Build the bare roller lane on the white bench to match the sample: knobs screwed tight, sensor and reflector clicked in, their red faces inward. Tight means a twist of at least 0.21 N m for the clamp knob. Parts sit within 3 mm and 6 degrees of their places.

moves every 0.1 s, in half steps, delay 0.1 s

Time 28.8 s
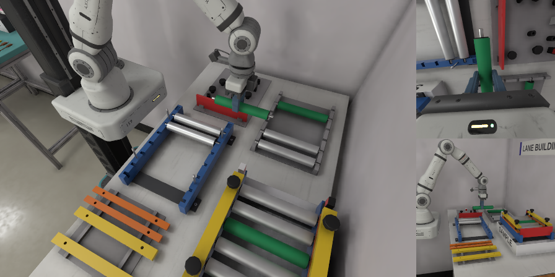C551 R514627385500600500545500589029e447511404

R398480453
R396480451500500500500
R396482451
R398488453
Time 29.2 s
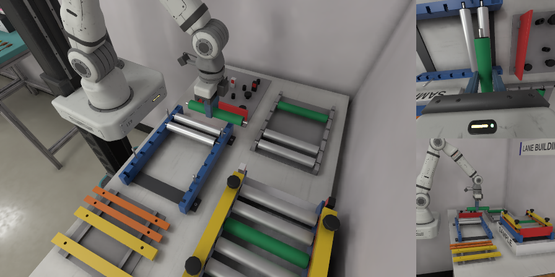C551 R491624375501600500545499589029e427503404

R402508453
R411534458
R433568469
R457586480
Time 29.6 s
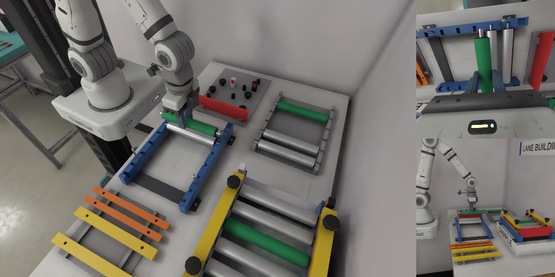C551 R473630367501600500545499589029e422502402

R480582490499498502500
R494562495
R498532499
R500512500
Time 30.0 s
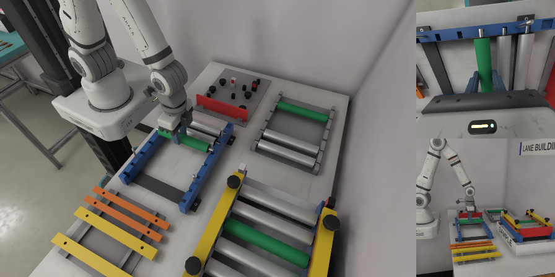C551 R471643365500600500544500590029e430506395

hold
hold
hold
R502504501
R500510503
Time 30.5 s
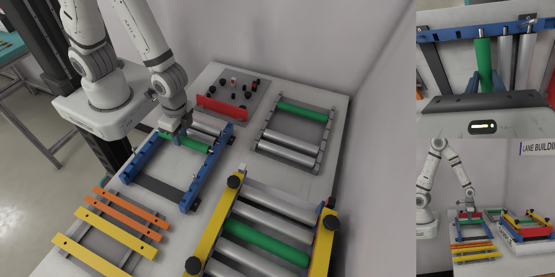C551 R471643365500600500544500590029e431506394

R502514501
R500512500
R500512500
R497514500
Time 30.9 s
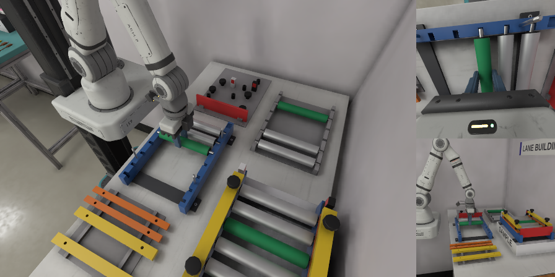C551 R471646366500600500544500590029e433507393

hold
R500502500
hold
hold
hold
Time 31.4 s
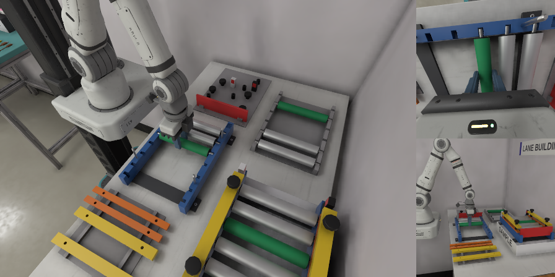C551 R471648366500600500544500590029e434508392

hold
R500502500
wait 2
R500502500500500500510
R500502500500500500508
hold
R500502500
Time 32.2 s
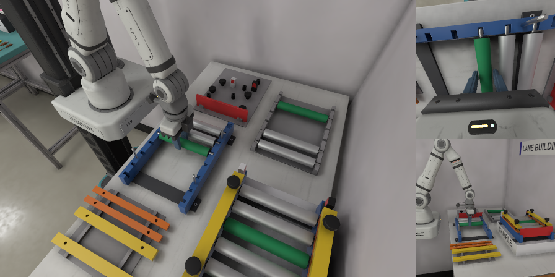C551 R471648366500600500544500590037e434508392

R500486500
R500460500
R507428500500500500504
R519402502
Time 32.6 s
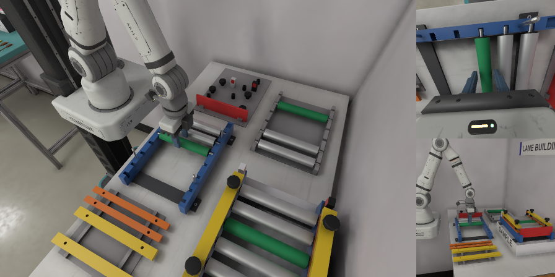C551 R471641366500600500544500590037e429505396

R544404501500502500500
R576426502
R602460505
R619490505
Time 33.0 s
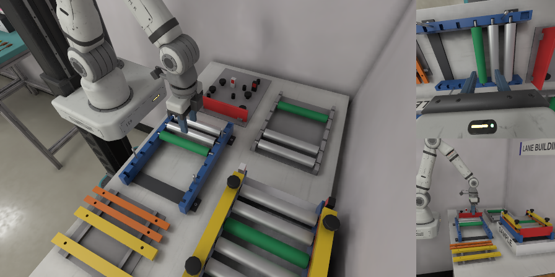C551 R482626366500600500545500589041e424503402

R621510506
R622516505
R622518505
R622518505
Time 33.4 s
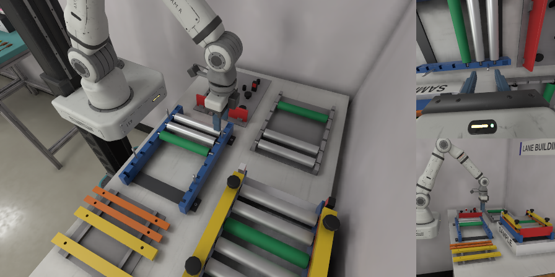C551 R506627367499600500545500589041e439508398

R621520506501502498500
R621518506
R622518505
R622520505
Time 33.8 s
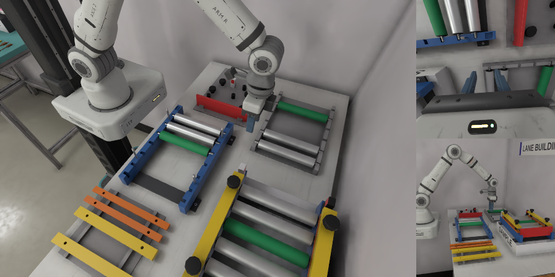C551 R533631369499600500546500589041e460521395

R618528507
R611542506498502499500
R589552505
R556556502
